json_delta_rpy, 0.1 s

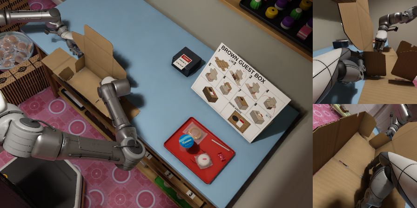R 573 -81 814, 18 2 -98, 5 100 3, 71, tips 9 -10 132, 16 107 136, 6 47 80, -11 43 71. L 591 190 836, -34 -53 -78, -53 79 -31, 0, tips 27 -85 102, 30 -119 131, 5 -44 70, -10 -41 64. Base. Camera 14 -765 2213, 42 29 -86, 67 -73 8

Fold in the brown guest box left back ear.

{"right": {"grip": 0.54}, "left": {"position": {"x": -2.9, "y": 0.0, "z": 0.8}}}
